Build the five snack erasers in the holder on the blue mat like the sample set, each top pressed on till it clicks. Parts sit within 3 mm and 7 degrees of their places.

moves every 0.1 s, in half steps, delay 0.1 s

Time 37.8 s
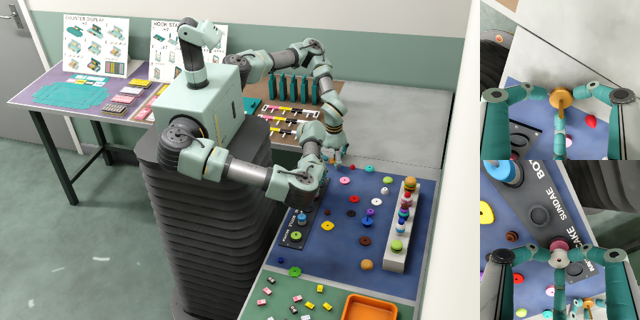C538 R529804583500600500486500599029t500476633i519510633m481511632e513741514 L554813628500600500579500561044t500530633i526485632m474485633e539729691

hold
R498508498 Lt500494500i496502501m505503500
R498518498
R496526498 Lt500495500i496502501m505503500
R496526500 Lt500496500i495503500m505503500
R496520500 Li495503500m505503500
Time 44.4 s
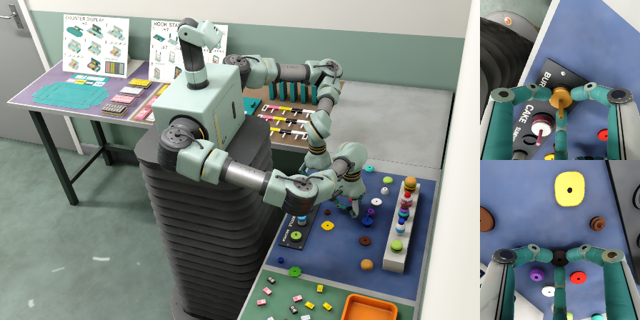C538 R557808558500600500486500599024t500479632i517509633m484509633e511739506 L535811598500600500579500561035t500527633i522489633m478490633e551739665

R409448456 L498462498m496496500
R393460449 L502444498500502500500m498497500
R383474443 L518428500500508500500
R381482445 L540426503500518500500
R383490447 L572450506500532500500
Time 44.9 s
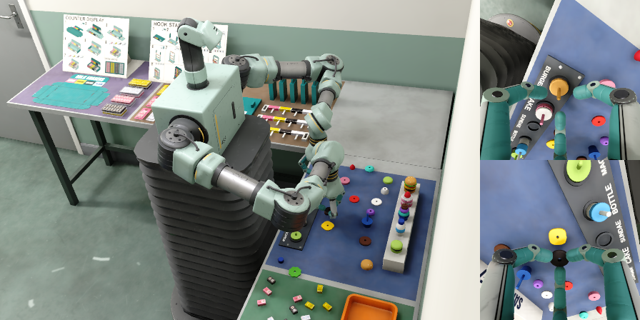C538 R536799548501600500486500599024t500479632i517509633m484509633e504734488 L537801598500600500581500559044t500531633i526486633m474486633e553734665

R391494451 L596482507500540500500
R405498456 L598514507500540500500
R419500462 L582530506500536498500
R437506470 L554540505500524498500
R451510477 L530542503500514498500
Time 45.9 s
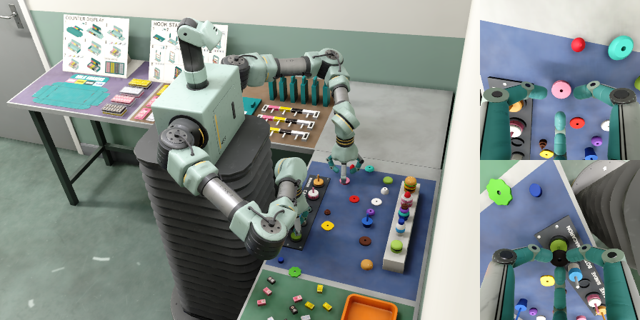C538 R509801536500600500486500599024t500479632i517509633m484509633e488737469 L559807600500600500595500531044t500531633i526486633m474485633e553729667

Rm517489486
hold
R498500500 L498498500
R500508498 L500508500e502500494
R502518498 L500518500
R500526498 L500528500
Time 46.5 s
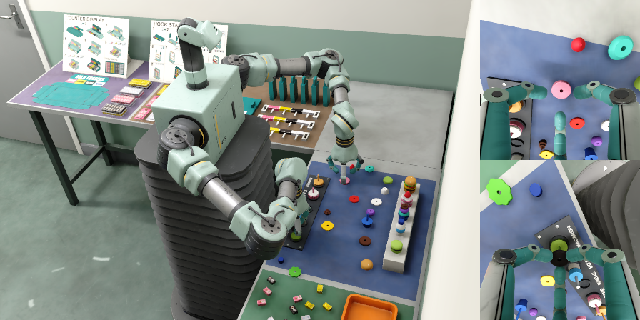C538 R510802535500600500486500599024t500479632i517509633m484509633e488737469 L559807600500600500595500531044t500531633i526486633m474485633e553729667

R498528500 L498530500
R498522500 L498524502
R498514500 L498514500
R498506500 L500506500
hold
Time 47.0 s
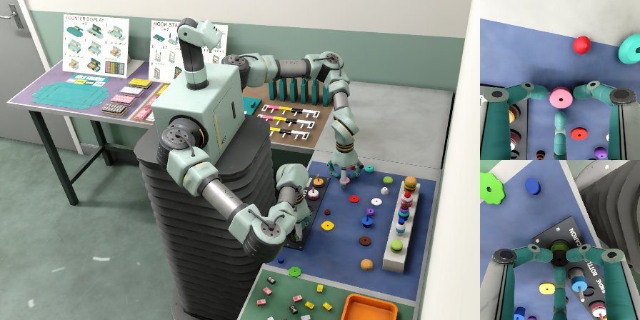C538 R510807535500600500486500599024t500479632i517509633m484509633e487740470 L559813600500600500595500531044t500531633i526486633m474485633e552732666

L498498500
hold
hold
R498504500 Lt500497500i495502500m505502500
R498510500
R498512500 Lt500495500i495502500m504502500
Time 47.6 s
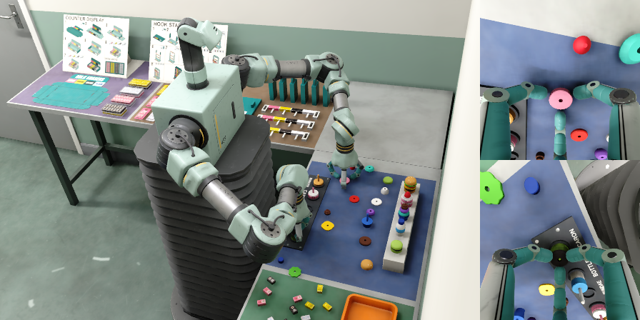C538 R510808535500600500486500599024t500479632i517509633m484509633e486741470 L559814600500600500595500531042t500530633i525486633m475486633e552733666

R498508500 Lt500495500i495503500m504503500
Lt500495500i495503500m504503500
Li495503500m504502500
Lt500499498i496502497m504502498
Lt500498498i495503496m505503497
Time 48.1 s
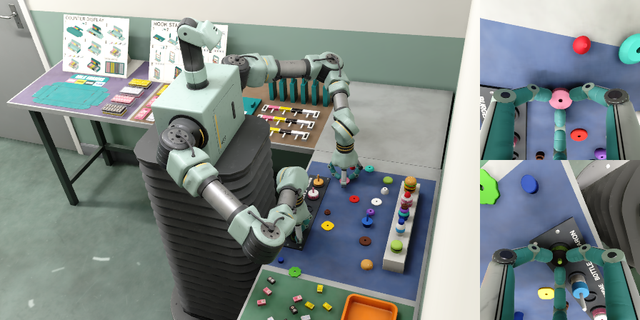C538 R510810535500600500486500599024t500479632i517509633m484509633e486742470 L559814600500600500595500531030t500524634i519489634m480489633e552732666

Lt500498498
hold
Lt500497498m505503497
Rt500509495i485493489m513491491 Lt500496498i494503497
Rt500503498i494497497m505497497 L498494500i494503496m506504496
Rt500499500i501500500m499500500 L498490500t500495498i493504496m507504496
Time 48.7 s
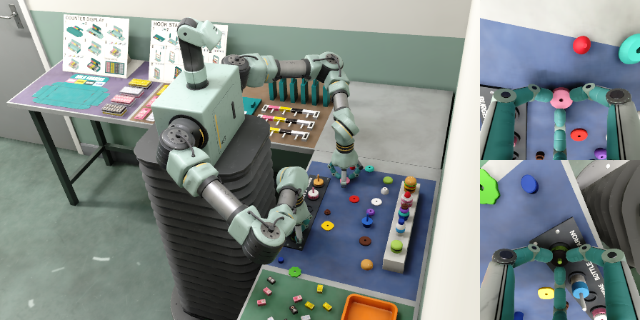C538 R510810535500600500486500599024t500479632i517509633m484509633e486742470 L559814600500600500595500531029t500525632i518490632m481489632e552732666

Rt500498500i502501500m498501500 L498480500
Rt500496500i503502500m497502500 L496468500t500494497i491504495m508505495
R498492500t500493500i507504500m493504500 L492456498
R500484500t500493500i508505500m491505500 L486448494500498500500t500493496i490505494m509506494
R510470502t500495500 L476444487500494500500i489505493m510507493
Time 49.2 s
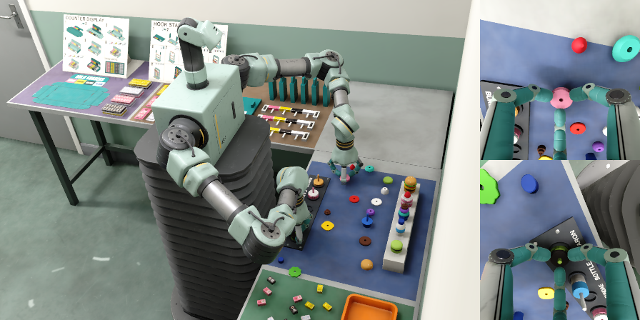C538 R510810535500600500486500599032t500474633i521511633m480511633e486742470 L559809600500600500595500531029t500524632i518490632m481489632e553730667

R526460505500502500500 L466442481500490500500t500492496i489506493
R554456507i501501499 L455450475500486500500t500491495i488506492m511508492
R580460512500504500500 L449458469500482500500
R606466517500504500500m500500499 L443470466500480502500t500490494i487507491m513509491
R620474519500506500500 L441476466500480500500
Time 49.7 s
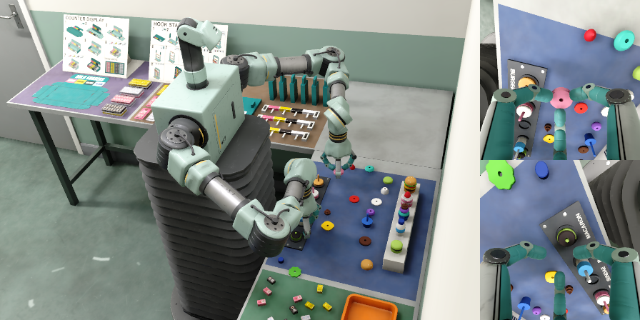C538 R518802536500600500487500599045t500469632i526515633m473515633e491737472 L552798596501600500592500538029t500524632i518490632m481489632e554726664

R629482521500506498500 L437484466500480500500t500489494i485508490m514510490
R630486519500506498500 L435488464500482500500
R624490519500506498500 L439492466500482502500t500488493i484508489m515510489
R616494517 L443494468500482502500t500487492i483509488m516511488
R602496517500504498500 L451496473500484500500
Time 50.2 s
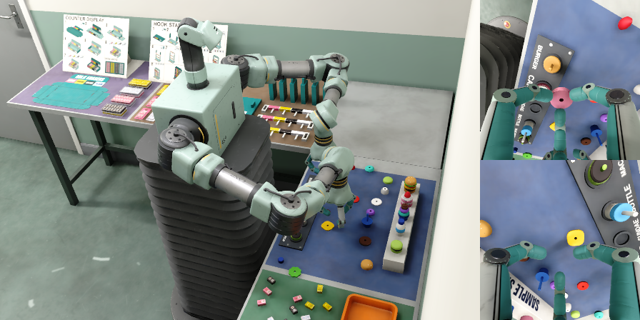C538 R547798541500600500492500600045t500469632i526515632m473515632e503732486 L539795588500600500586500552029t500524632i518490632m481489632e557729655

R588496514500504498500 L455498475500486500500
R570498510500504498500 L462500481500490500500
R552500507 L470502483500492500500
R534502505 L482502490e502502484
R518502502 L488502494
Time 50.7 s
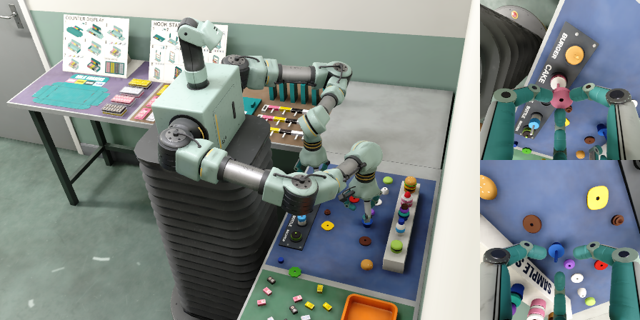C538 R566799544499600500495500600045t500469632i526515632m473515632e511730500 L530795583500600500580500560029t500524632i518490632m481489632e557732647

R508502500 L494500498500498500500
R500500500
hold
hold
R496510498 L498504500
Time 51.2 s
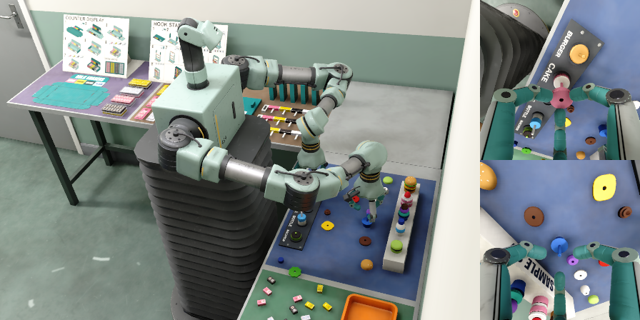C538 R569799544500600500495500600045t500469632i526515632m473515632e512731503 L528796582500600500579500562029t500524632i518490632m481489632e558732645

R496524498 L500512500
R496542500 L500522500
R498550500 L500528500
R498550500 L498528500i483509489m515512488
R498542498 L498522500
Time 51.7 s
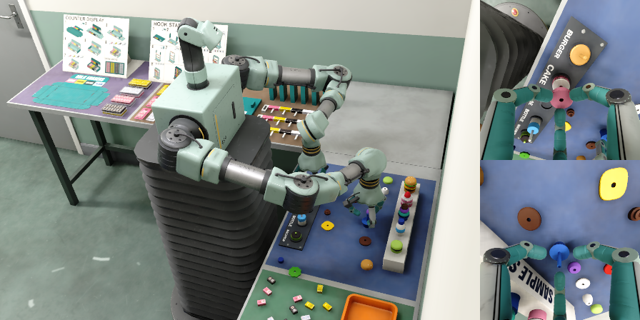C538 R569807544500600500495500600045t500469632i526515632m473515632e512735504 L529800582500600500579500562029t500524632i518490632m481489632e557735646

R496528500 L498514498
R496518500 L498508498
hold
hold
hold
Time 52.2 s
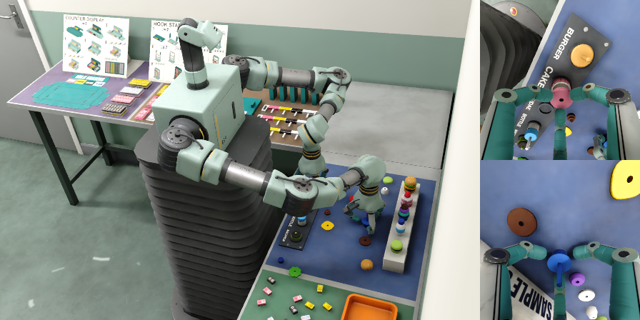C538 R569813544500600500495500600045t500469632i526515632m473515632e511739506 L529803582500600500579500562029t500525633i518490633m481489632e556737646

Rt500502500i496498500m504498500 L496510500
Rt500503500 L496522500
Rt500503500i496498500m504498500 L496526500
Rt500505500i496498500m504498500 L498518500
Rt500505500i496498500m504498500 L498508500
Ri496498500m504498500
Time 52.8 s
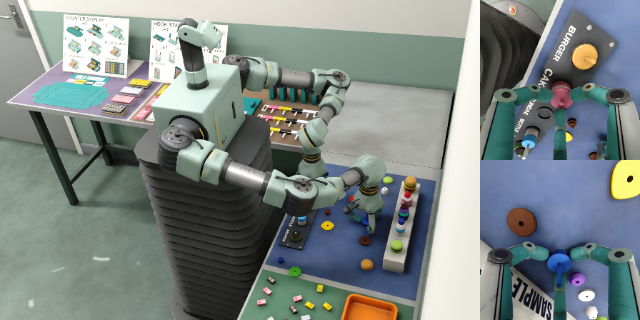C538 R569813544500600500495500600035t500473632i522512632m478512632e511739506 L529807582500600500579500562029t500525633i518490633m481489632e555740646

Rt500500501i498499500m502499500
Rt500503497i494497496m506496496
Rt500508494i487493491m513493491
Rt500512492i483490488m517491488
Rt500511494
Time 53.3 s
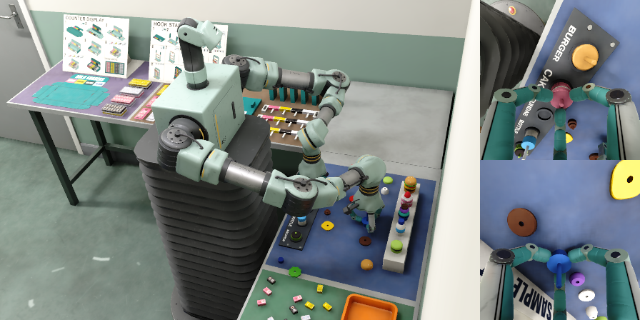C538 R569813544500600500495500600028t500477631i518511631m482510631e511739506 L529807582500600500579500562029t500524632i518490633m481489632e555740646

Rm515492491 Lt500490494i487507491m512510491
Ri485492491 L498500500500502500500t500496498i495503497m504504497
Rm514492491 Lt500501500i501500500m499500500
Lt500502500i502499500m498499500
L498498500t500504500i503498500m497498500
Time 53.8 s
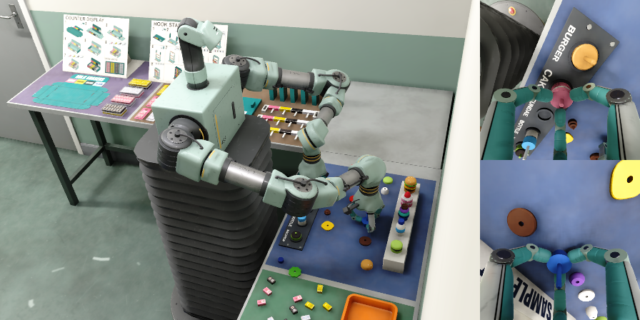C538 R569813544500600500495500600027t500477631i518510631m482510631e511739506 L529807582500600500579500561029t500525632i518490632m481489632e555740646

R496490500 L498492500500498500500t500505500i504497500m496497500
R494484500 L500482500i507496500m495497500
R484472504 L510466506500502498500i505497500m496497500
R472466511 L524458515500506498500
R449464523500498500500 L551460529500510500500i501499500
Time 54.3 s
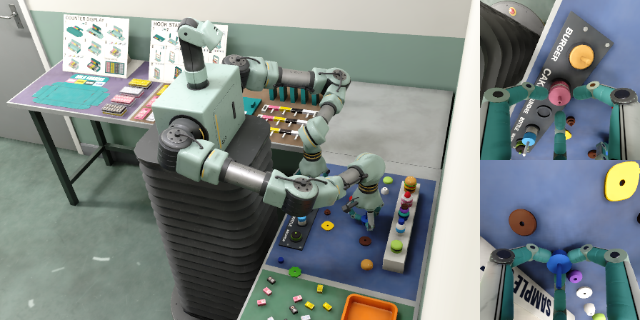C538 R568810545500600500495500600027t500477631i518510631m482510631e511738505 L530804583500600500579500561043t500530632i525486632m475486632e556738647

R431468532500496500500 L579470544500514500500
R411476542 L605484559500518500500
R401482547500496500500 L618494567500522500500
R395486549500494500500 L624500571500522500500
R395490549500494502500i485491490 L624502571500524500500
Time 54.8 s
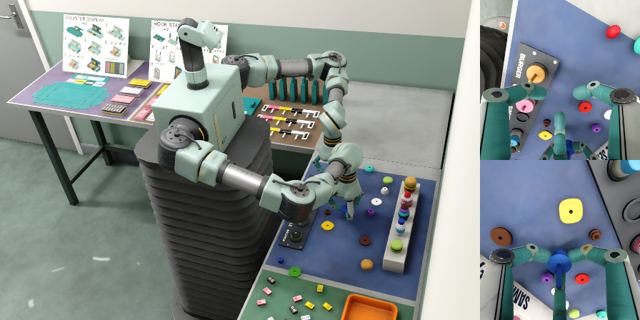C538 R551805553501600500492500600027t500477631i518510631m482510631e509736498 L551800594500600500587500550044t500530632i526485633m474485632e555729661

R399492547500494502500 L618504567500522498500
R405496544 L610506561500522498500
R415498538500496500500 L597510553500518498500
R427498532502496500500 L583514546500516498500
R441500526 L561518536502512498500
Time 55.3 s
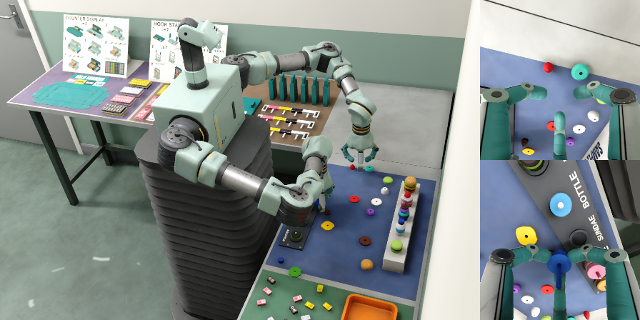C538 R530804563501600500488500599027t500477631i518510631m482510631e507739497 L576802608499600500593501536044t500530632i526485633m474485632e552725672

R455502521500496502500 L543522525502510498500
R470504513 L524520513
R482502508 L510516506
R490500502
hold
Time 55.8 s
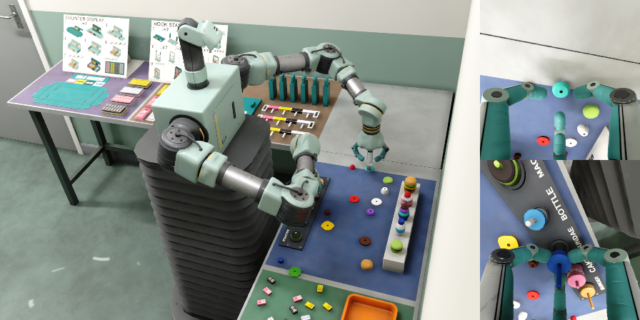C538 R523805567500600500486500599027t500477631i518510631m482510631e507741499 L584807613500600500595500531044t500530632i526485633m474485632e552726672

hold
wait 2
R500508500 L498508498t500501501i498501500m501501500
R500520500 L500520498t500497499i494503497m506503497e504510486
R500530500 L500532498t500499500i498501499m502501499e504512484
R500530498 L498532498t500494498i495503498m506503498e502516486
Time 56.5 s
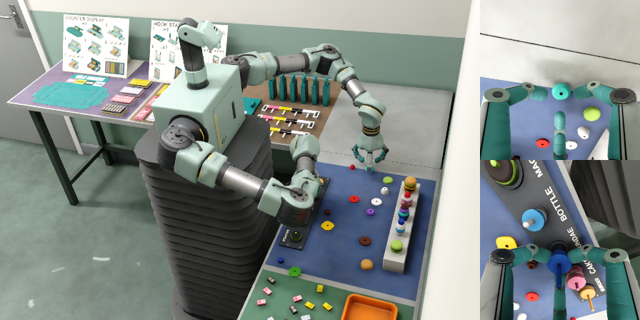C538 R523806567500600500486500599027t500477631i518510631m482510631e507742499 L584809613500600500595500531041t500530633i524486632m476486632e552727671

R498524498 L498526498t500501501i503498502m497498502
R498516498 L496516498i504498502m496498502
Ri486490490m514491491 L498506498
Lt500501500
R498498500
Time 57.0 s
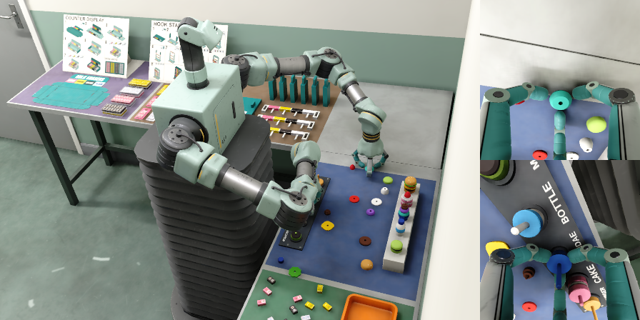C538 R523812567500600500486500599027t500477631i518510631m482510631e506745500 L584814613500600500595500531042t500530633i525486633m475485632e552729670

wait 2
Lt500494500i496502500m504502500
R498500500
Lt500495500i495503500m504503500
Lt500497500i496503500m504503500
Lt500498500i496503500m504503500
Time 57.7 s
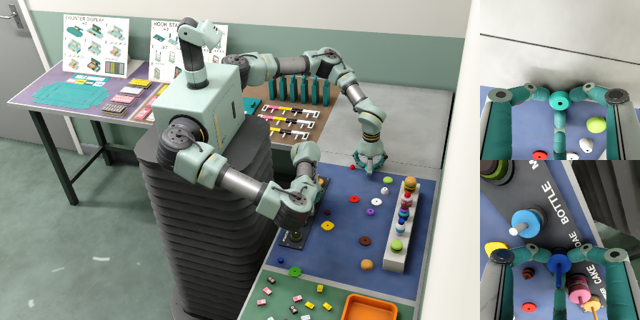C538 R523812567500600500486500599027t500477631i519509631m482510631e506746500 L584814613500600500595500531034t500524633i522487633m478487632e552730670

Lt500497500i495503500m504502500
Lt500501500i499500500m501500500
Lt500496497i493504495m507504496
Ri485491490m513491492 Lt500491494i486508490m513507491
Rt500508496i488493493m510493494 Lt500488492i482510486m517510487
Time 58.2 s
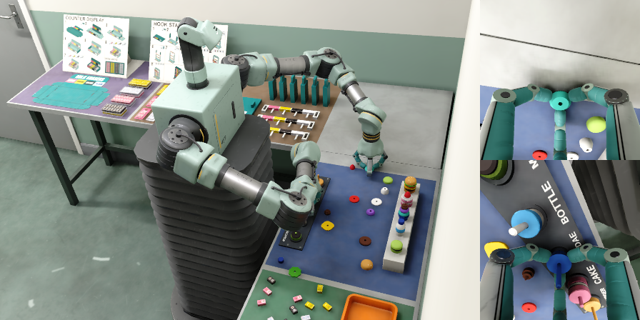C538 R523812567500600500486500599027t500477631i519509631m482510630e506746500 L584814613500600500595500531027t500522632i518490632m481490632e552729670

Rt500503498i496497498m504498498 Li484509488m516509488
Rt500499500i501500500m500501500 Li484509489m515508489
Rt500498500i501501500m499501500 Lt500489494m515508490
R498498498t500497500i502501500m498501500 L496496500
R498492498t500496500i503502500m497502500 L496488500
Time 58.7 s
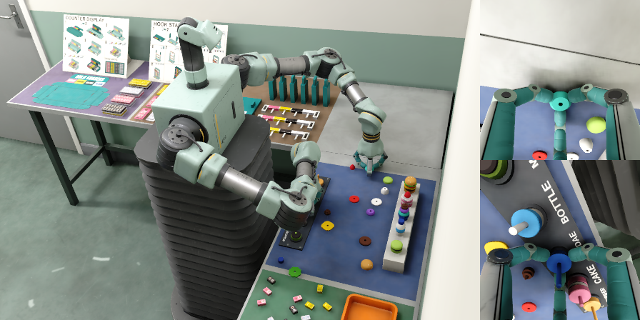C538 R523812567500600500486500599031t500474631i521510631m481511631e506746500 L584814613500600500595500531025t500522632i518490631m482490631e552730670

R496482498t500495500i505504500m493504500 L496478500
R496462498t500497501i505504501m494503501 L492456496
R498444498i503503501 L484440488500498500500
R504420492m498501501 L463426471500494500500
R514410482 L437426454500490500500
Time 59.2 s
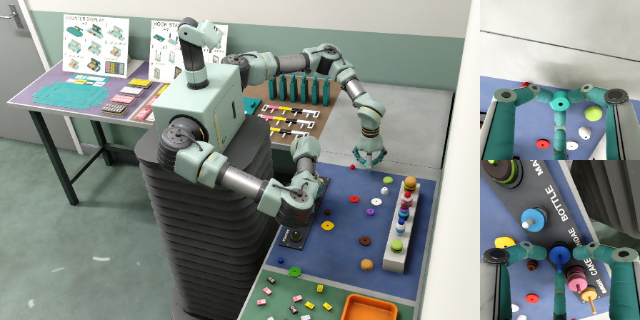C538 R523805567500600500486500599044t500470632i526515632m474514632e507742499 L583807612500600500595500531025t500522632i518490631m482490631e552726671

R543420455 L410434434500486500500
R570444428 L392446419500482500500
R590474406 L380460411500480502500
R597492398 L376470407500480502500
R599506399 L374480407500480500500
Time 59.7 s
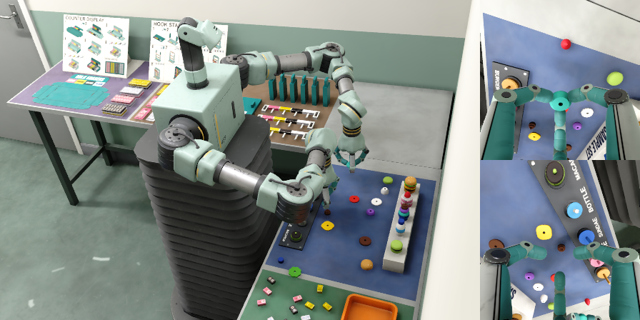C538 R536792554500600500486500599045t500470632i526515632m474515632e507730491 L562795596500600500590500543025t500522632i518490631m482490631e554723666

R599510401 L374486409500480500500
R592518406 L378492413500482500500
R584526414500500498500 L386494419500482502500e511524386
R568536428 L400496427500484502500
R553544443 L416498438500486500500
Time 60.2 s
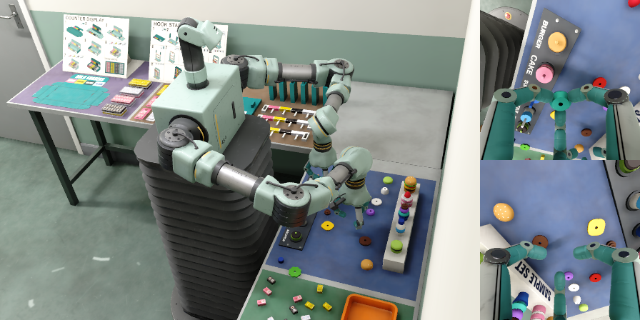C538 R557797533499600500486500599045t500470632i526515632m474515632e505728487 L536793576500600500583499555025t500522632i518490631m482490631e559728644

R533546465 L431500450500490500500
R521542481 L447502463498492500500
R506532492 L463502477498494502500
R502522498 L476502487t500489493m515509490
L488500494
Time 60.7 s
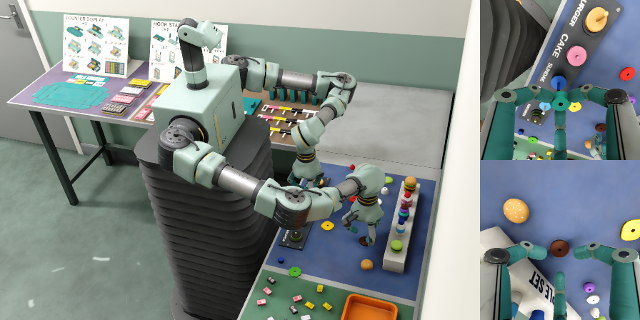C538 R564806526500600500486500599045t500470632i526515632m474515632e505733489 L523793567500600500579500561025t500522632i518490631m482490631e558732628

hold
hold
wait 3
R496496502 L500500502
L500500504
hold
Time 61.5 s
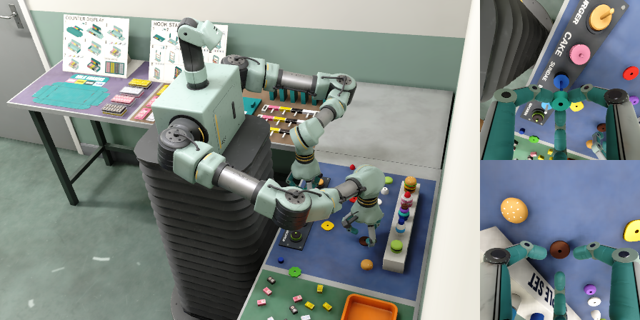C538 R564807526500600500486500599045t500470632i526515632m474515632e505734490 L522794566500600500579500561025t500522632i518490631m482490631e558733626

hold
hold
R498508500 L498508500
R500520500 L498518500
R500532502 L498528500
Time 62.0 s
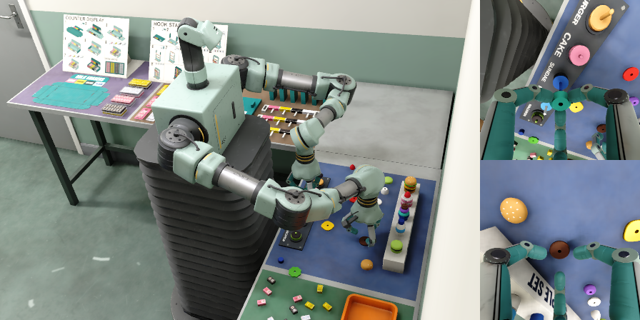C538 R564808526500600500486500599045t500470632i526515632m474515632e505734490 L522795567500600500579500561025t500522632i518490631m482490631e558733627

R500532502 L498528500
R498524502 L498524500
R496516500 L498516500
hold
L498500500i485509490m514510490
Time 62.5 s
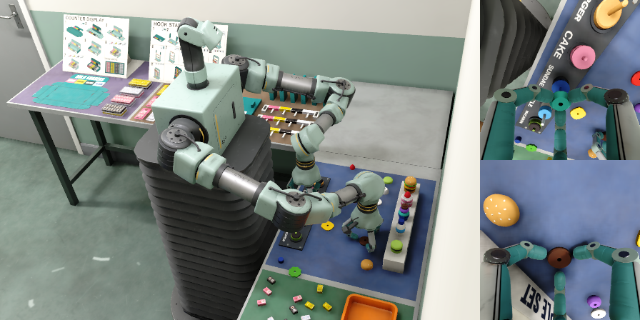C538 R564814527500600500486500599045t500470632i526515632m474515632e505738492 L522800567500600500579500561025t500522632i518490631m482490631e557737627

hold
hold
Rt500503500i496498500m504498500 L498510502t500492495i490506494m510507494
L498522502
Rt500506500i496498500m504498500 L498534502
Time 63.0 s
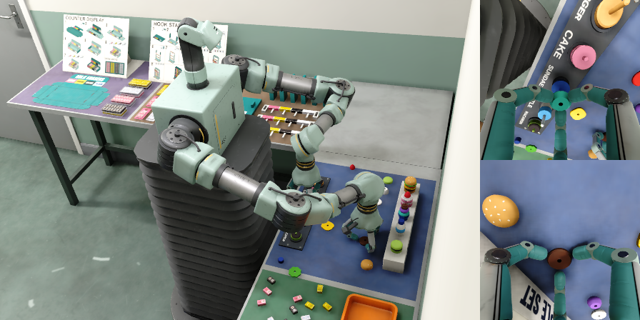C538 R564814527500600500486500599041t500471632i525514632m475514632e505738492 L522802567500600500579500561026t500522632i518491632m482491631e556737627

Ri496498500m504498500 L498534500
Rt500504500i496498500m504498500 L498526500
Rt500503500i496498500m504498500 L498516500500500498500
Rt500498500i500499500m501500500
Rt500501498i496497497m504497497
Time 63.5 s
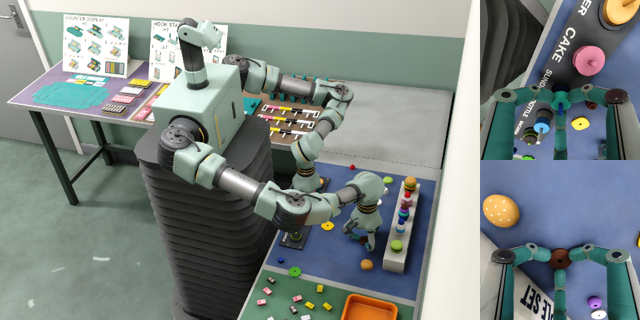C538 R564814527500600500486500599031t500476633i520512633m480512633e505738492 L522808567500600500579500561026t500522632i518491632m482491631e555742628

hold
Rt500504499i495497498m505497498
Ri494497498m506497498
Rt500505498i493497497m507497497
Rt500506497i492496496m507496496
Rm508495495 Lt500494496i493505496m508505495
Rt500507497i491495495m509495495 Lt500498499i497502499m503502499
Lt500501500i500499500m499500500
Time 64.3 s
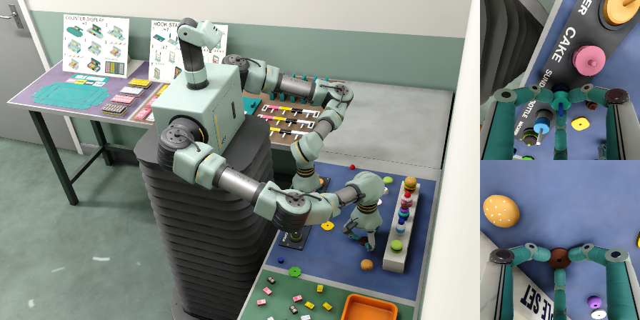C538 R564814527500600500486500599031t500476632i520511633m480511633e505738492 L522808567500600500579500561026t500522632i518491632m482491631e555742628

Rt500508496i489495494m510494494 Lt500502500i501499500m498499500
Lt500503500i503498500m497499500
R498490500t500509496i488494493m512493493 L498492500t500504500i504498500m497498500
R498480502t500509495i487493492m512493492 L498480500t500507500i507496500m494495500
R496460508t500510495m513492492 L498458500t500505500i506496500
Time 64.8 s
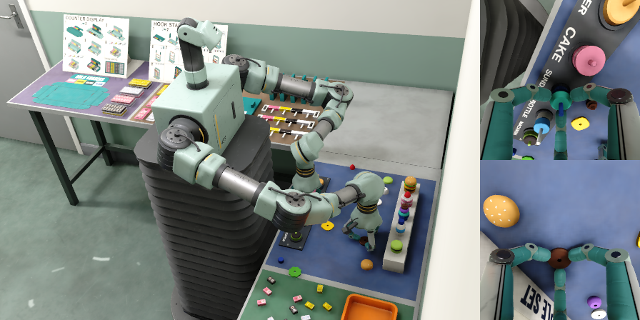C538 R564814527500600500486500599030t500476633i520511633m480511633e505738492 L522808567500600500579500561033t500526632i521488632m478489632e555742628

R489442520t500510494i486492491m514492491 L500440508
R479432545 L511430536t500501501m498499501
R468430573t500511494i484492490m515491490 L526434573t500500501m499499501
R455440607 L543456611
R449452629t500512493i483491489m516490489 L552478637
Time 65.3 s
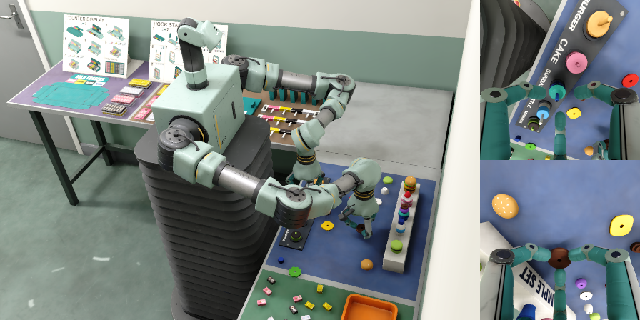C538 R561803533500600500486500599030t500476633i520511633m481511633e506732491 L525796572501600500579500561046t500531633i527485632m473485633e558734633

R444466641t500513492i483490488m517490488 L558492650
R442474643 L558498654
R440482640t500514492i482490487m518490487 L560500652e441458677
R440488638 L558502650e426462664
R443492633 L556502642e420460644
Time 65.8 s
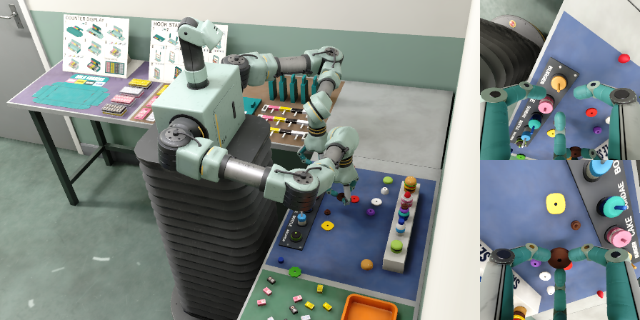C538 R550795563500600500486500599030t500476633i520511633m481511633e513730504 L538794604500600499579500561046t500531633i527485632m473485633e551726672

R447494623 L551502631e417474622
R453496609 L545506615e425476596
R460498593 L537508599
R468498573 L530510579
R473502555 L522510559
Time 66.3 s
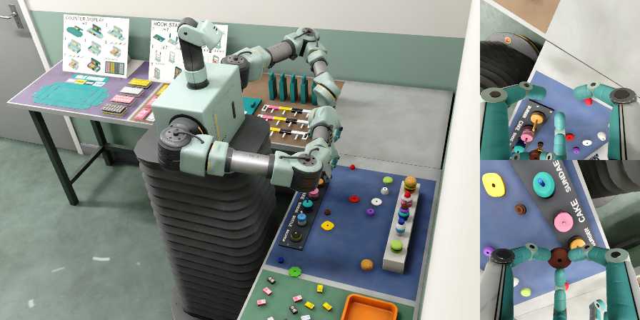C538 R539794590500600500486500599030t500476633i520511633m481511633e517732523 L549795632500600499579500561046t500531633i527485632m473485633e534720699

R481502538 L513512536
R487504522 L506512518
hold
R496500502
hold
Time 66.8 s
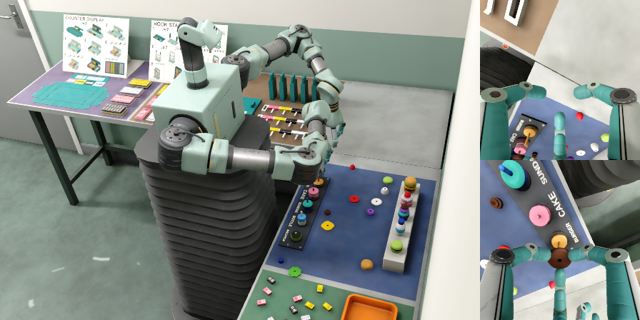C538 R535795599500600500486500599030t500476633i520511633m481511633e517733531 L553798641500600500579500561046t500531633i527485632m473485633e528719704

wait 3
L498496498
hold
hold
R500508496
R500520494 L496496498
R500530494
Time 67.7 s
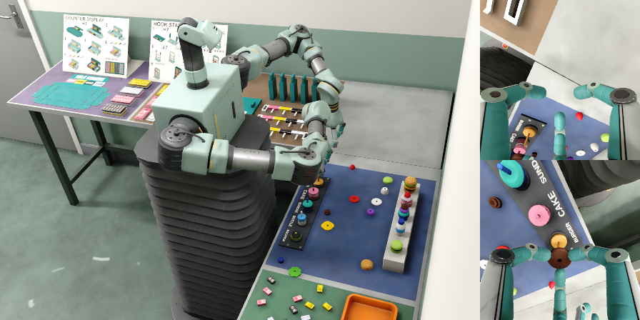C538 R535796599500600500486500599030t500476633i520511633m481511633e517734531 L553798641500600500579500561046t500531633i527485632m473485633e529719704

R498530498
R498524500
R498516500
hold
hold
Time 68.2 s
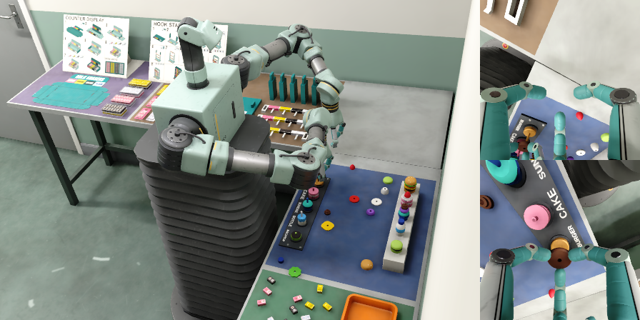C538 R536802598500600500486500599030t500476633i520511633m481511633e516738531 L553798641500600500579500561046t500531633i527485632m473485633e529719704

hold
R496508498
R496520498
R496530498
R498528500
R498522500
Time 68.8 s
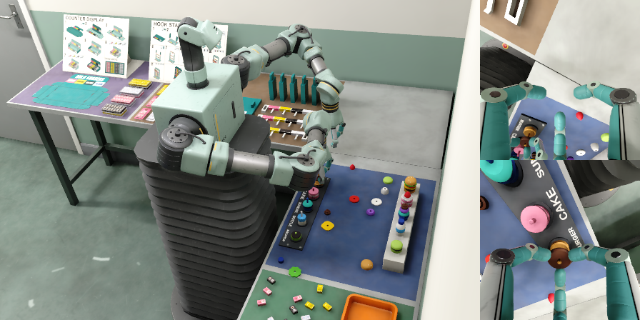C538 R536806598500600500486500599030t500476633i520511633m481511633e515740531 L552798641500600500579500561046t500531633i527485632m473485633e529719704

R498514500
hold
hold
hold
Rt500507496i490495495m510494495
